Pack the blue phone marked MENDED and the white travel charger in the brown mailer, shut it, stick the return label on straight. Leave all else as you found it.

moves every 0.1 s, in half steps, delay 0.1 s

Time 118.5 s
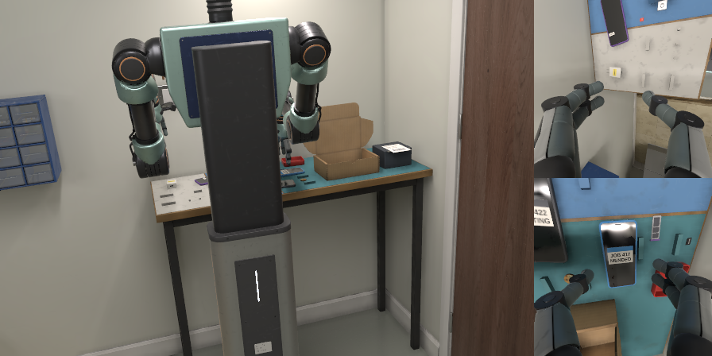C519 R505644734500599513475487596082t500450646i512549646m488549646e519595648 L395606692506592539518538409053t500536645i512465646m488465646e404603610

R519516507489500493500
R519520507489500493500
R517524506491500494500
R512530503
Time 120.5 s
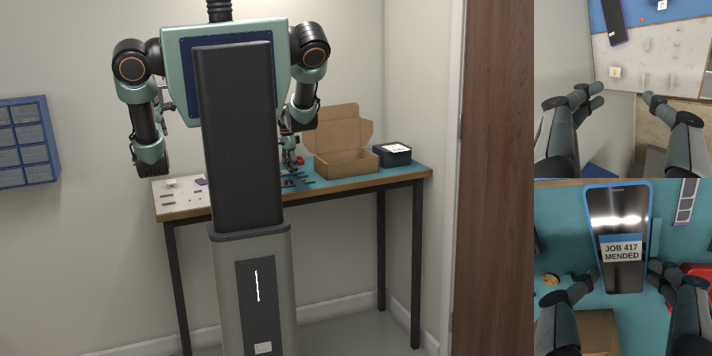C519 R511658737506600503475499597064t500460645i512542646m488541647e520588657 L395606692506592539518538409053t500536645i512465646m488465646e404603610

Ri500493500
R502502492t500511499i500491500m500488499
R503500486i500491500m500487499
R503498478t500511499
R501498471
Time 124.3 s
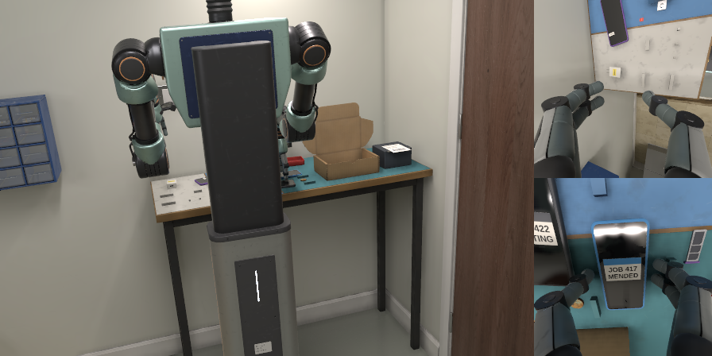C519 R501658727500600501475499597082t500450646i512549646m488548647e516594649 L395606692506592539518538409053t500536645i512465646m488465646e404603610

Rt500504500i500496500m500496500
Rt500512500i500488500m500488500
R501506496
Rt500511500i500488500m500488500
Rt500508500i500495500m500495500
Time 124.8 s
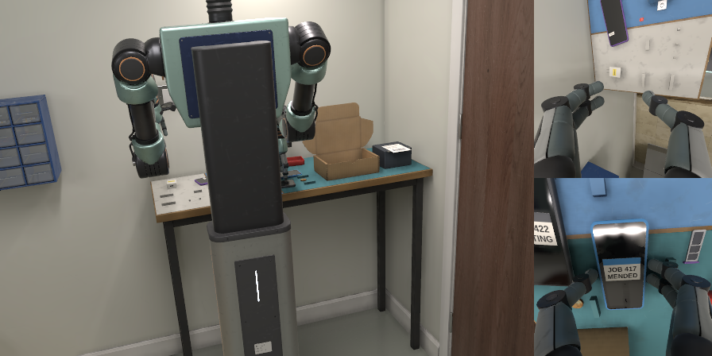C519 R501658728500600501475499597066t500457646i512540646m488540647e516594649 L395606692506592539518538409053t500536645i512465646m488465646e404603610

Rt500501500i500499500m500499500
Rt500505500i500496500m500496500
Rt500509498i500493499m500492499
Rt500511498i500491499m500491499
Rt500512498i500490499m500490499
Rt500512499i500490499m500489499
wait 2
R501502494
R501498494
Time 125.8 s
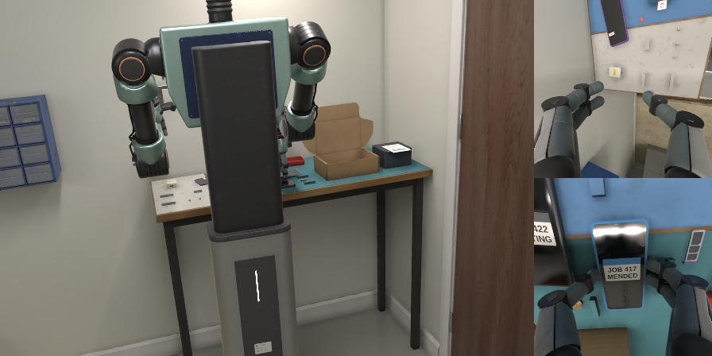C519 R501658728500600501475499597063t500459645i512539646m488539646e516594649 L395606692506592539518538409053t500536645i512465646m488465646e404603610

R501486496
R501472496
R501452496506500501500
R500438490514500503500
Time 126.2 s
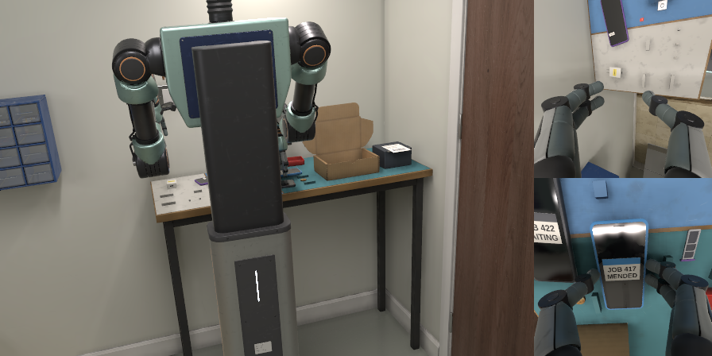C519 R501654727500600502475498597063t500458645i512539646m488539646e517595648 L395606693506592539518538409053t500536645i512465646m488465646e404603610

R499428487521500505500
R495426486527500508500
R485430492525498508500
R479440495519500505500
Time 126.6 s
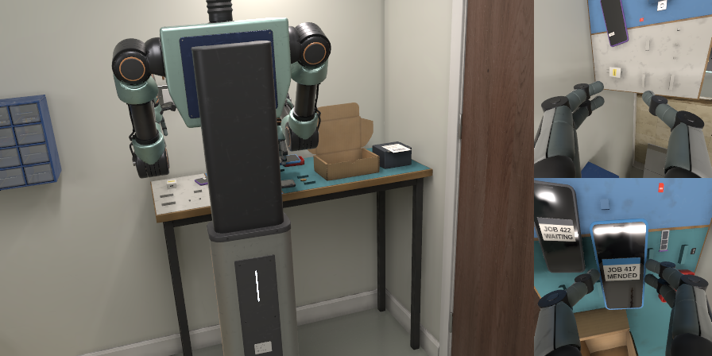C519 R500639726495598519475480595063t500458645i512538646m488538646e518600639 L395606692506592539518538409053t500536645i512465646m488465646e404603610

R477454486510500502500
R484468465
R503480435496500499500
R523490411492500498500
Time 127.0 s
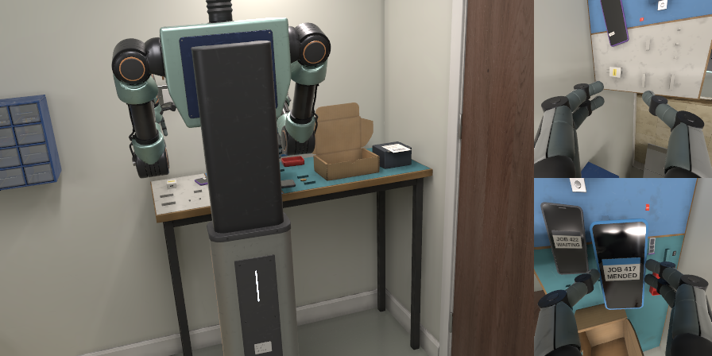C519 R497632719494597523475477594063t500458645i512538646m488538646e514603632 L395606693506592539518537409053t500536645i512465646m488465646e404603610

R544496412490500498500
R561500432490500498500
R581502470490500498500
R598504501490500498500
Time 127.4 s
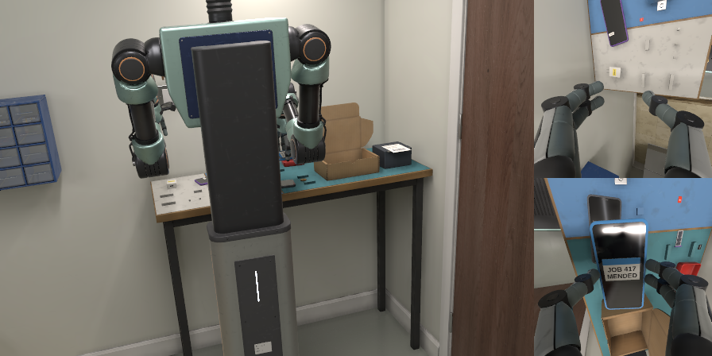C519 R508632705495598517475483595063t500458645i512538646m488538646e527606624 L395606692506592539518538409053t500536645i512465646m488465646e404603610

R612504523488500497500
R616504532490500498500
R617502534491500496500
R615500534491500496500
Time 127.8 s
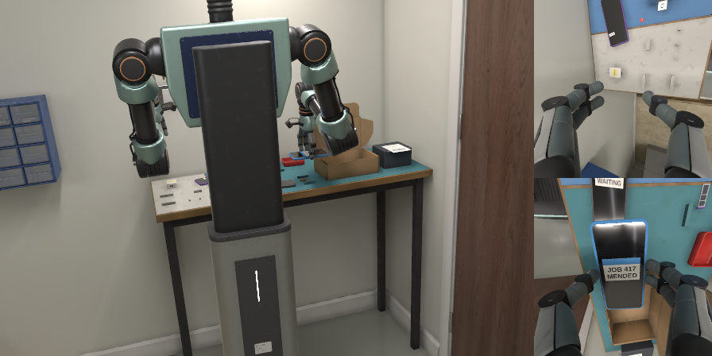C519 R532633711498600509475491596063t500458645i512538646m488538646e552598632 L395606693506592539518538409053t500536645i512465646m488465646e404603610

R613500533492500498500
R613502535492498498500
R604502531492500498500
R589500525495500497500
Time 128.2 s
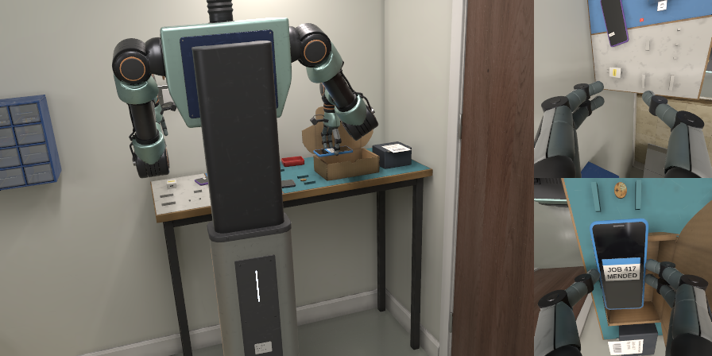C519 R556634719499600502474498597063t500458645i512538646m488538646e565589639 L395606692506592539518538409053t500536645i512465646m488465646e404603610

R562498517497500497500
R537498509
R516496504
R504496499
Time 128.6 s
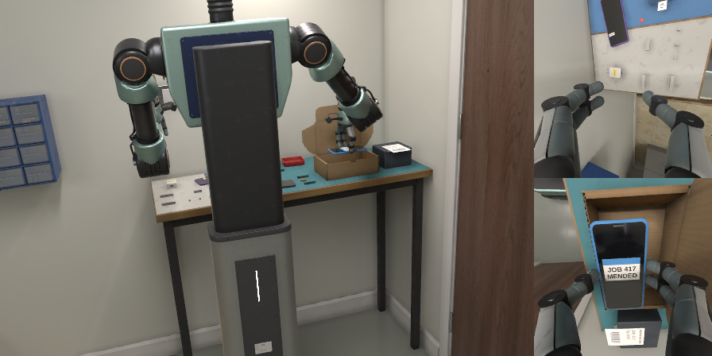C519 R566635722500600500474500597063t500458645i512538646m488538646e567585642 L395606692506592539518538409053t500536645i512465646m488465646e404603610

hold
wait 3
R497496497
hold
R497496497
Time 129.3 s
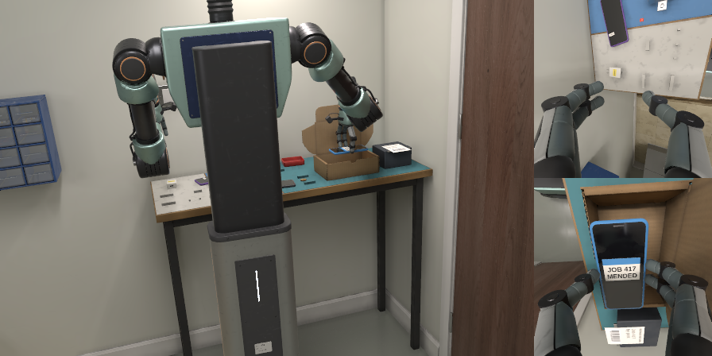C519 R566635721500600501474499597063t500458645i512538646m488538646e567585642 L395606692506592539518538409053t500536645i512465646m488465646e404603610

hold
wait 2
R498502501
R496512507
R494526515
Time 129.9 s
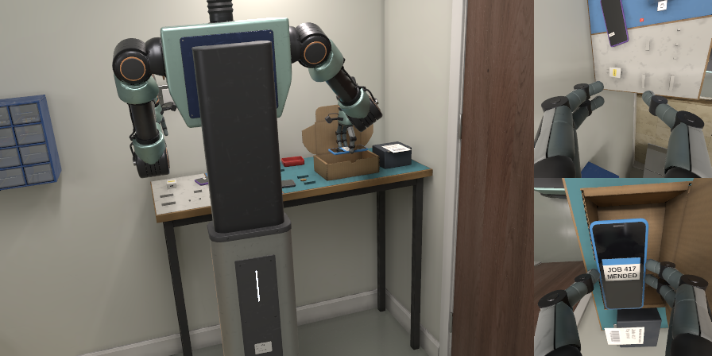C519 R565636722500600501474499597063t500458645i512538646m488538646e566586643 L395606692506592539518538409053t500536645i512465646m488465646e404603610

R493538519498502500500
R494548517
R495554511
R497552503502500499500
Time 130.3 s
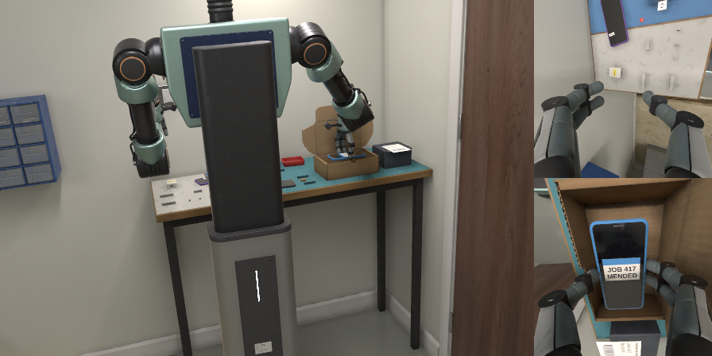C519 R564645726500600499475501597063t500458645i512538646m488538646e560587647 L395606693506592539518538409053t500536645i512465646m488465646e404603610

R499548498
R501538496
R499528498
R498516500
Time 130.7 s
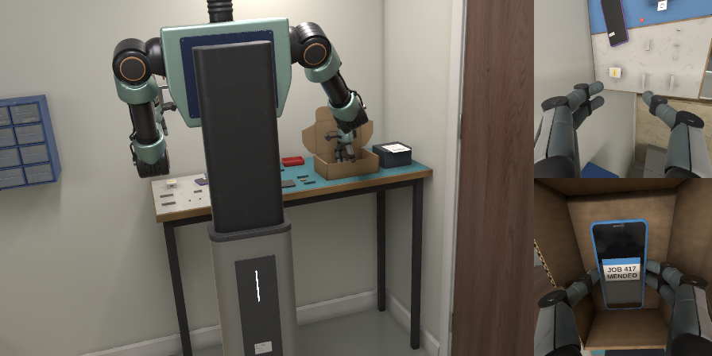C519 R564655726500600500475500597063t500458645i512538646m488538646e557588647 L395606692506592539518538409053t500536645i512465646m488465646e404603610

R499508498
hold
hold
hold
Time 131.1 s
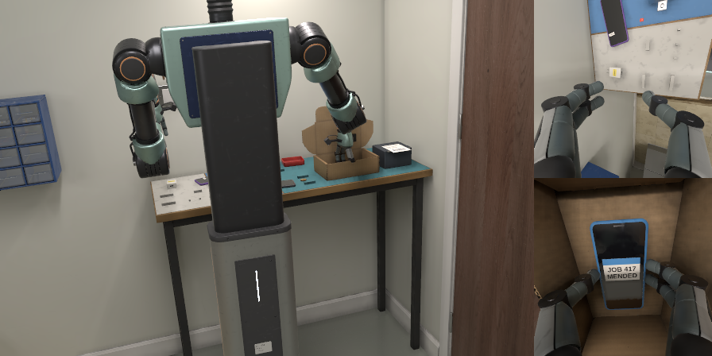C519 R564657727500600500475500597063t500458645i512538646m488538646e556588647 L395606693506592539518538409053t500536645i512465646m488465646e404603610

hold
hold
R500496498
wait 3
Rt500506500i500495500m500495500
Rt500499500i500499500m500499500
Rt500499500i500502500m500502500
Rt500498500i500503500m500503500 L499498498
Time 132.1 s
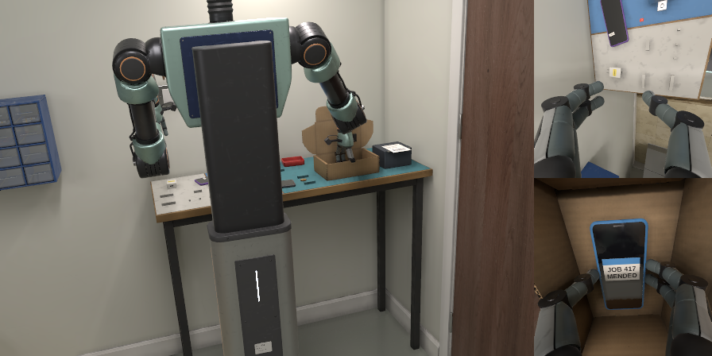C519 R565657726500600500475500597066t500456646i512540646m488540646e556588647 L395606692506592539518538409053t500536645i512465646m488465646e404603610

Rt500497500i500504500m500504500
Rt500495500i500506500m500506500
Rt500495500
Rt500496500
hold
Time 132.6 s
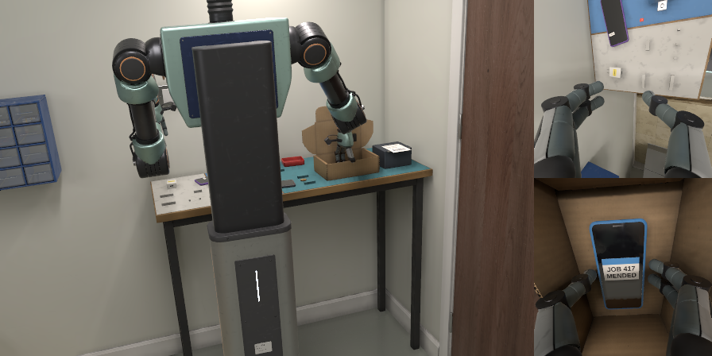C519 R564657727500600500475500597077t500452646i512545646m488545647e556588648 L395606693506592539518538409053t500536645i512465646m488465646e404603610

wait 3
R499492498t500499499 L498502501499494498500
R499482498 L497508505499486496500
R499464498i500501500 L497516514498476491500
R499446496t500501500 L495524519495464486500
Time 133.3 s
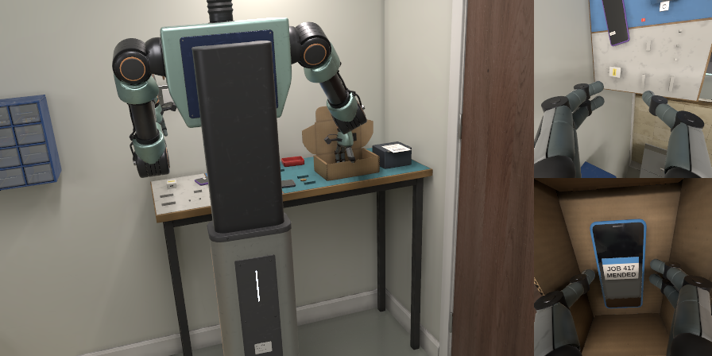C519 R564656726500600500475500597078t500451645i512545646m488546646e557588647 L395607693506592539523537410053t500536645i512465646m488465646e404603610

R498430489t500502500 L494528525494454484500
R496420481502500500500t500505500i500495500m500496500 L493534529492448482500
R481422467507500504500t500513500i500488500m500488500 L494536534492446482500
R459434455513500505500i500488500m500488500 L492536533492446482500
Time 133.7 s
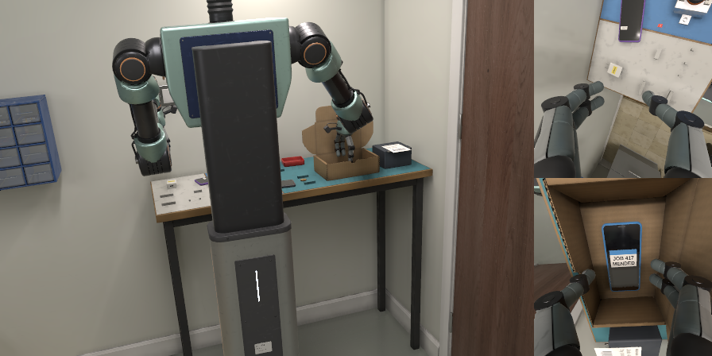C519 R564641724500600502475498597074t500454645i512544646m488544646e565587642 L394614700504594535558526423054t500536645i512465646m488465646e405601614

R430454448519500509500t500512500i500488500m500488500 L493536531493446480500
R406468445524500512500t500511500i500488500m500488500 L491534531493444480500
R386478444528500513500t500511500i500488500m500488500 L490536533493444480500
R383486447528502513500t500511500i500488500m500488500 L490534533494446482500
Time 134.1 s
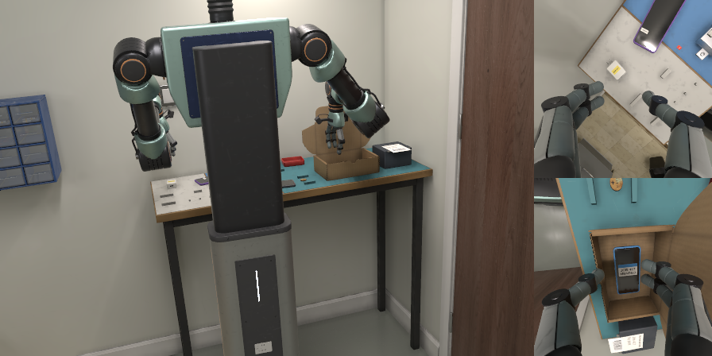C519 R548632714494598517475482595044t500468645i512530647m488530647e571590626 L393622707505595531586512451054t500536645i512465646m488465646e404599619

R383498447525502514500t500502500i500499500m500499500 L493536531494446482500
R381508447523500516500t500504499i500497499m500497499 L492536533492444482500
R383520449521500515500t500502500i500497500m500497500 L493538531492448482500
R385526450518500512500t500504500m500495500 L493542527494454484500
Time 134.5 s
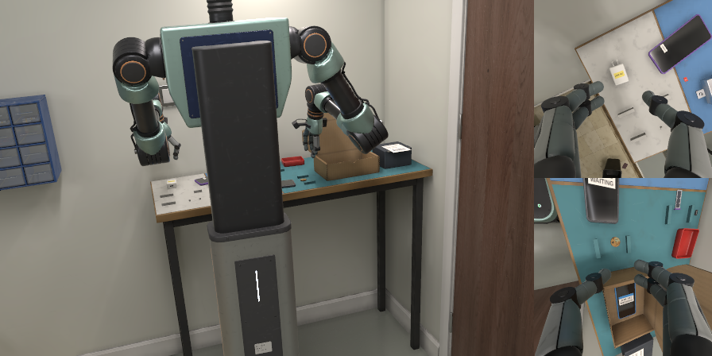C519 R523632704485593535479463590031t500475645i512523646m488523646e558601610 L391630714506596527599497488054t500536645i512465646m488465646e402596624

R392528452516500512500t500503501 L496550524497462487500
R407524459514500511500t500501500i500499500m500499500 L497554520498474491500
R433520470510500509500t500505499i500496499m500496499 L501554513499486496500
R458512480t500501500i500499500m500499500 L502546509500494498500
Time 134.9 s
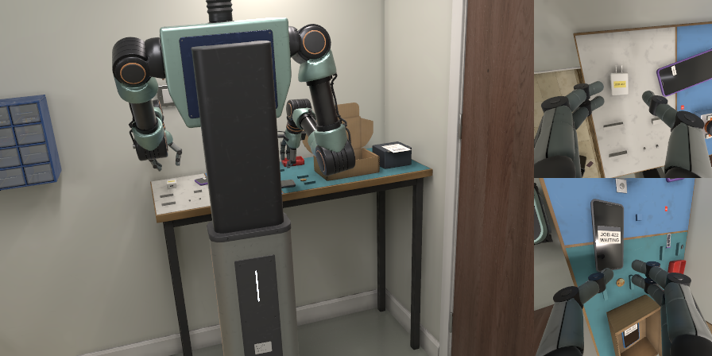C519 R502638696478587545483452586024t500478645i512520646m488519646e531607593 L390641720508596525599489512054t500536645i512465646m488465646e401593627

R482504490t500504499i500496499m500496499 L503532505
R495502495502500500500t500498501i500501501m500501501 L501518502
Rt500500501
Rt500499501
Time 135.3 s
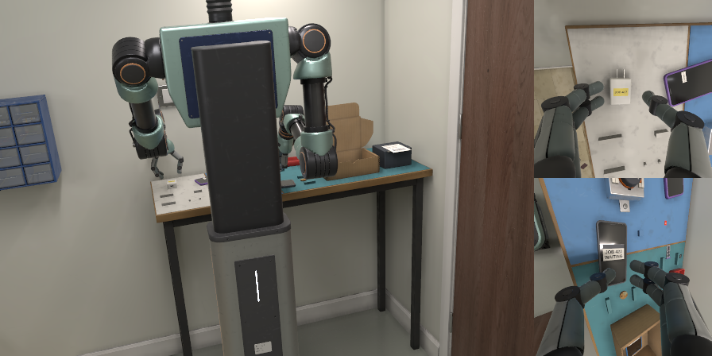C519 R498639694477586546483450585020t500480645i512518646m488517646e526607591 L391648721508596526598488513054t500536645i512465646m488465646e401593628

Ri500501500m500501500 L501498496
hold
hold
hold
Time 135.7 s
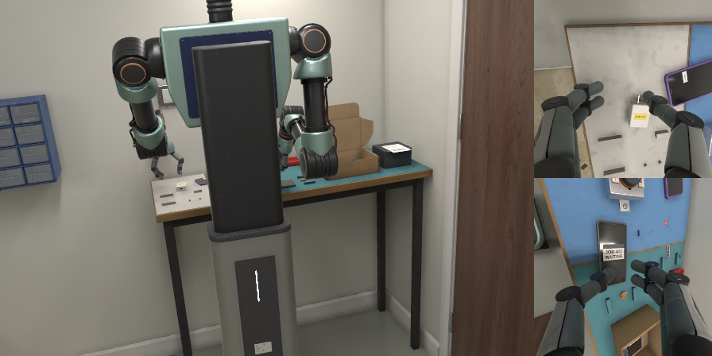C519 R498639694477586546483450585022t500480646i512519647m488519647e526607591 L391648721508596526598488513054t500536645i512465646m488465646e401593627

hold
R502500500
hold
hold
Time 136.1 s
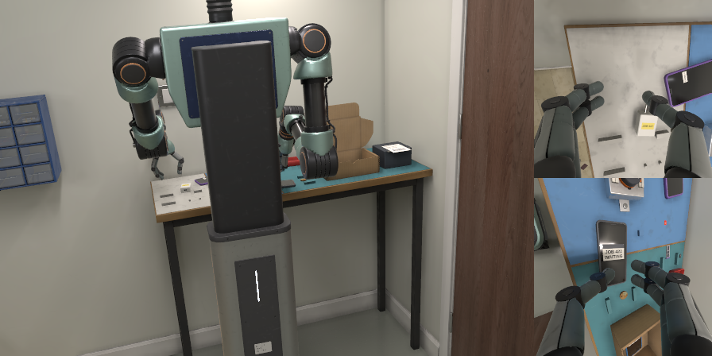C519 R499639694477586546483450585022t500480646i512519647m488519647e527607591 L391648721508596526598488513054t500536645i512465646m488465646e401593627

hold
L506496493496500501500
L513496489489502502500
L528494478481504504500
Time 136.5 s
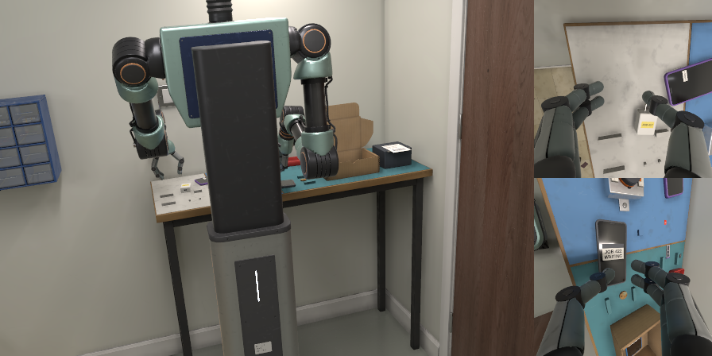C519 R499639694477586546483450585022t500480646i512519647m488519647e527607591 L391647720508597524598489513054t500536645i512465646m488465646e401593628

L540494469470506505500
R500498498 L551494459462508505500
L556492454457510506500
L551496457459510507500
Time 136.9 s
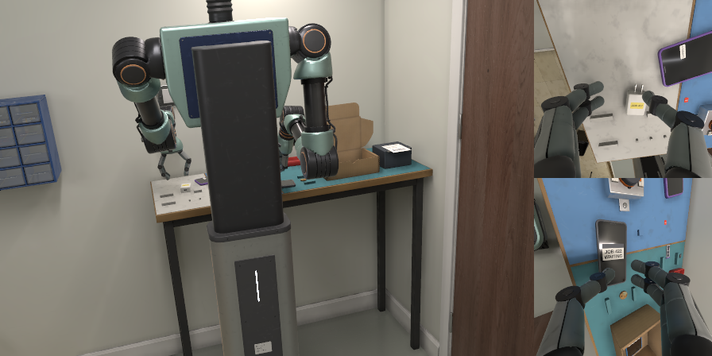C519 R499639694477586546483450585022t500480646i512519647m488519647e526607591 L401647712504600497599496510054t500536645i512465646m488465646e409589634

L539498466468508505500
L522502478481504502500
L511504488491502502500
L503504495
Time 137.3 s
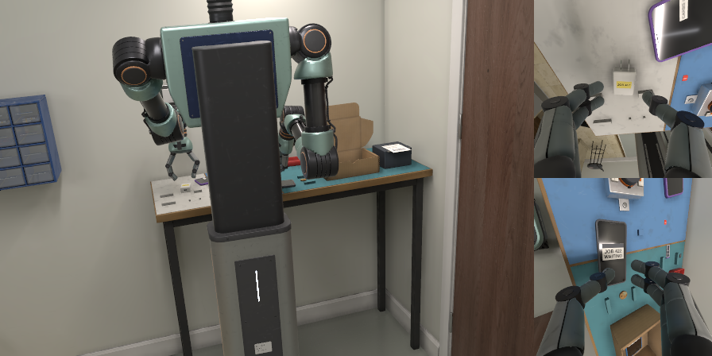C519 R499639694477586546483450585022t500480646i512519647m488519647e526607591 L407647707501598481600500506054t500536645i512465646m488465646e412585638

L501500496500500500500
hold
hold
L500500498507500498500
L499502496515500495500
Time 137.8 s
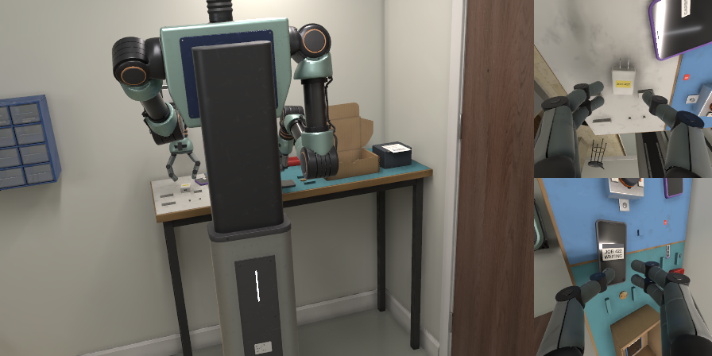C519 R499639694477586546483450585022t500480646i512519647m488519647e526607591 L407648707502598483600500506054t500536645i512465646m488465646e412586637

L500504492524500493500
L498504489533498491500
L498506489538498488500
L498508489537500490500
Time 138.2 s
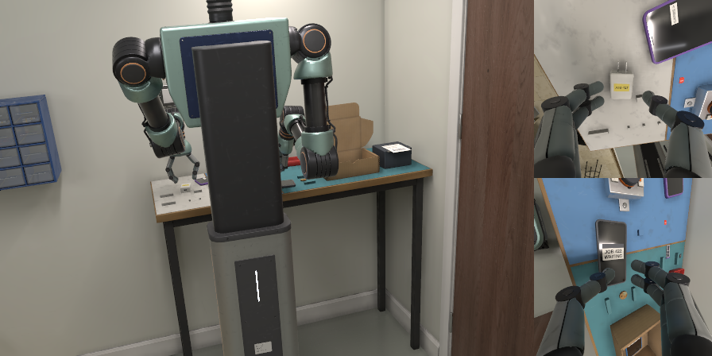C519 R499639694477586546483450585022t500480646i512519647m488519647e526607591 L407649706508600504599492506054t500536645i512465646m488465646e413596624

L498512491533500491500
L499518494529500492500
L499526496518498494500
L500534498509500498500
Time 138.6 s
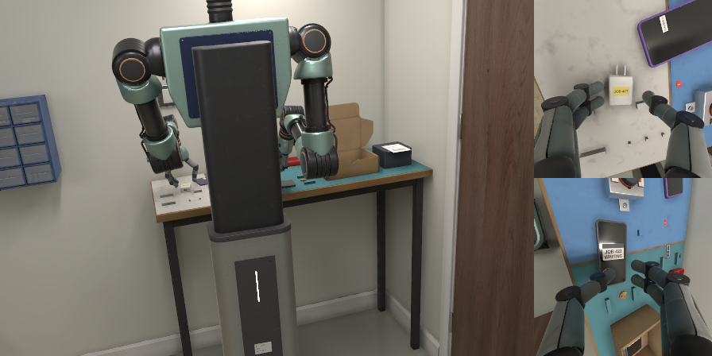C519 R499639694477586546483450585022t500480646i512519647m488519647e526607591 L407653705513596524599486504054t500536645i512465646m488465646e413602613

L500528498
L500518498
L501510496t500496500i500504500m500503500
L501508496500500498500t500488500i500512500m500511501
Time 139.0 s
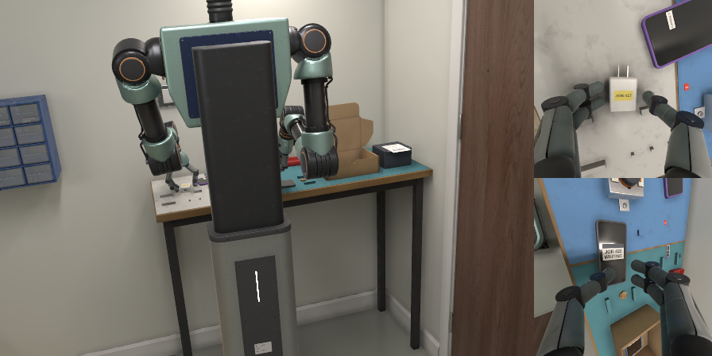C519 R499639694477586546483450585022t500480646i512519647m488519647e526607591 L407656705512596525599486504052t500536645i512466646m488467645e412602612

L503508497
Lt500488500i500512500m500511501
Lt500498500i500499500m500510501
Lt500495498i500503499m500501500
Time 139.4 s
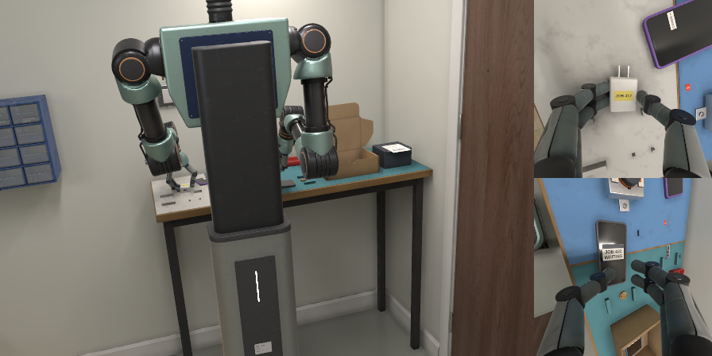C519 R498639694477586546483450585022t500480646i512519647m488519647e526607591 L407656705513596526599486504035t500527646i512475647m488474646e412602612

Lt500489496i500508497m500505498
Lt500484494i500512496m500508497
Lt500485495m500509498
Li500512497m500510498
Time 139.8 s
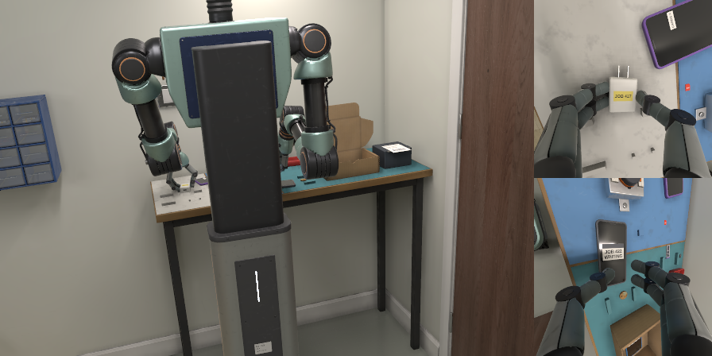C519 R498639694477586546483450585022t500480646i512519647m488519647e526607591 L407656705513596526599486503033t500525645i512475646m488474645e412602612

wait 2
L503502497
L503496497
L501484496
L500470498t500488497i500511498m500508499
L498450500500498500500t500490498i500509498m500506499
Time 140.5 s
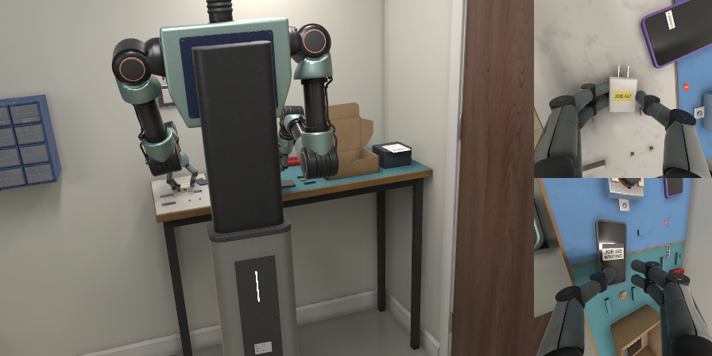C519 R499639694477586546483450585022t500480646i512519647m488519647e526607591 L407656705513596525599485503033t500525645i512475646m488474646e412602612

L496438499500496500500m500507499
L488428497502490500500
L477426492504480499500
L462430489506466499500
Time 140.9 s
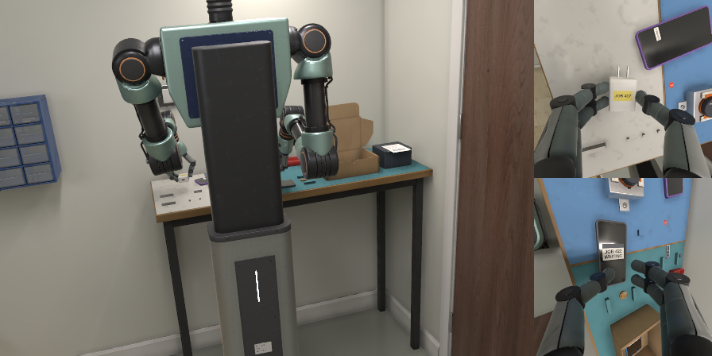C519 R499639694477586546483450585022t500480646i512519647m488519647e526607591 L405642705512596527599485509034t500525645i512474647m488474646e412602612

L451438488508456500500i500510497
L449446488510452500500
L453456489508456502500t500489496m500508498
L465468492506468501500t500490497i500509498m500507498
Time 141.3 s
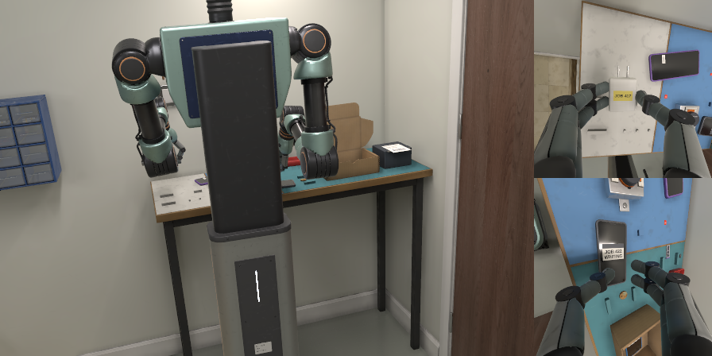C519 R498639694477586546483450585022t500480646i512519647m488519647e526607591 L396630703503594535591483537034t500525645i512475646m488474646e409603610

L477478494504480501500
L491488496502490500500
hold
L500498498
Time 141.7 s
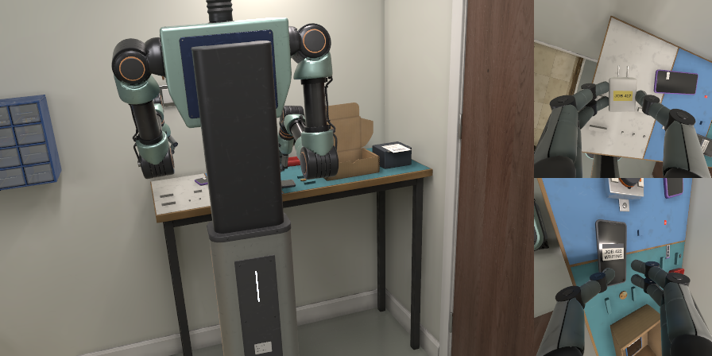C519 R498639694477586546483450585022t500480646i512519647m488519647e526607591 L391626702497593537586483549034t500525645i512474647m488474646e408603609

hold
hold
B499495495
B498485486
R505500497500500502500 B496473475
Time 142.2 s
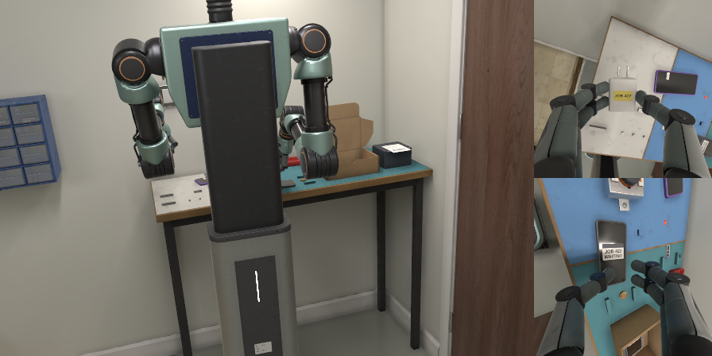C519 R500639694478586546484450585022t500480646i512519647m488519647e529607590 L393626703498593537586483548034t500525645i512474647m488474646e410603610

R511500498 B494462465
B492453456
B491445449
B490439443
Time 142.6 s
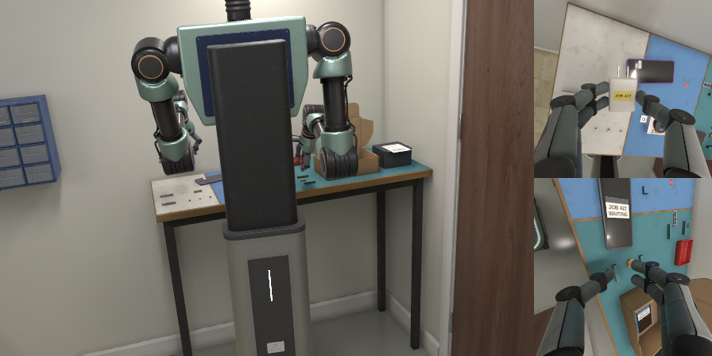C519 R530639690483586548494450586022t500480646i512519647m488519647e550607583 L425626711502593537591483538034t500525645i512474647m488474646e435603618

B489436440
B487432435
B486431434
B487433435
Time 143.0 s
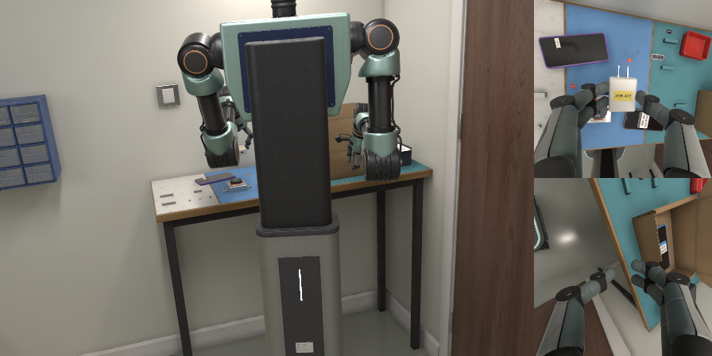C519 R577639677491586551509450586022t500480646i512519647m488519647e578607568 L477626717508593536596483521034t500525645i512474647m488474646e471603623

B488436438
B489439442
B491446449
B493454457
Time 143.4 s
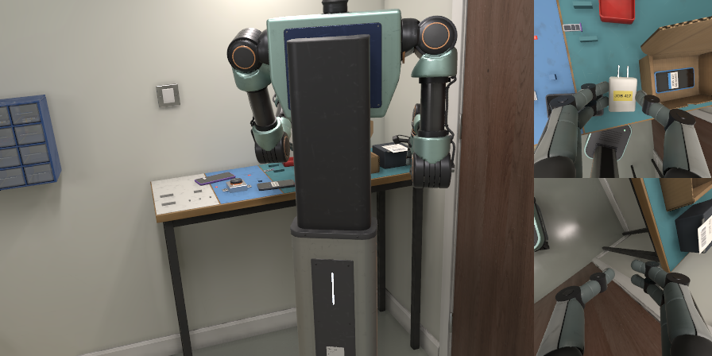C519 R617639659499586552523450584022t500480646i512519647m488519647e597607553 L524626713514593535598483506034t500525645i512474647m488474646e497603622

B494463465
B496474475
B498486485
hold
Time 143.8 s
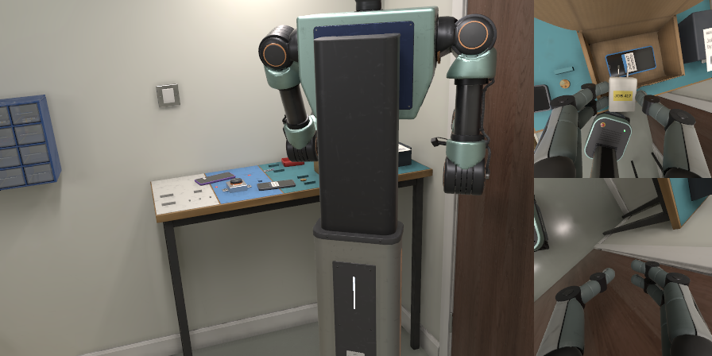C519 R643639642505586552532450580022t500480646i512519647m488519647e610607540 L557626706517593533599484495034t500525645i512474647m488474646e520603619

hold
hold
hold
hold
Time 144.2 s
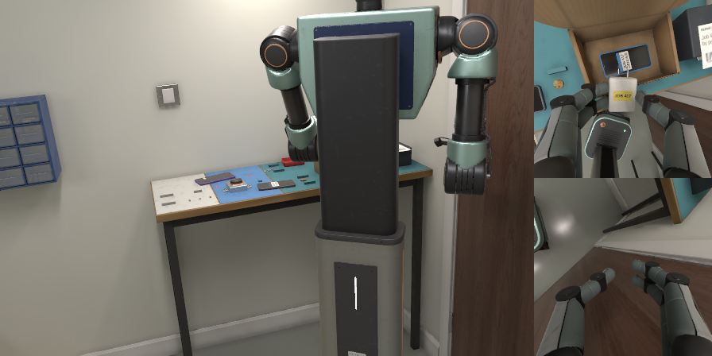C519 R642639642505586551532450580022t500480646i512519647m488519647e611607540 L556626707518593533598483495034t500525645i512474647m488474646e520603620

L508498502
L509504514498500501500
L513510530493500502500
L519512540493500502500
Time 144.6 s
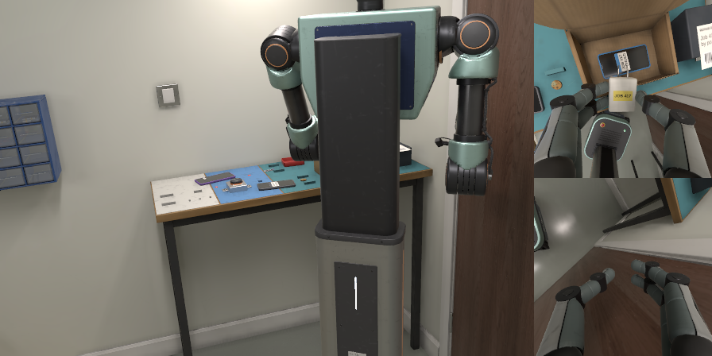C519 R643639641505586551532450580022t500480646i512519647m488519647e611607540 L558627709517593531599484495034t500525645i512474647m488474646e522602623

L524512545493500502500
L525512541493500504500t500489497i500511497m500509498
L519508531493500502500t500488496i500512496m500510497
L512504519496500501500t500486496i500513496m500511497
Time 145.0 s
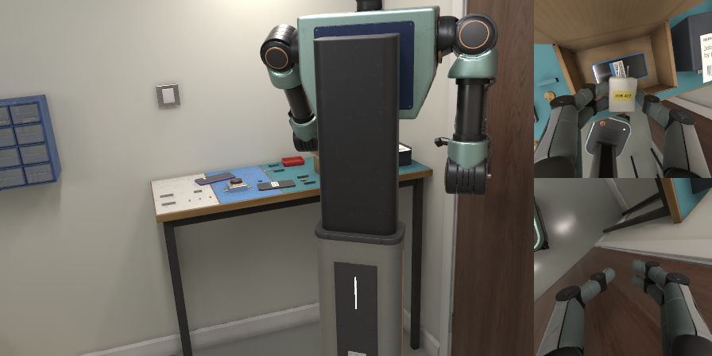C519 R642639642505586551532450580022t500480646i512519647m488519647e611607540 L563630718514596526599486496034t500525645i512474647m488474646e526596633

L504500509t500489497i500511497m500509498
Lt500491497i500509498m500507498
hold
hold
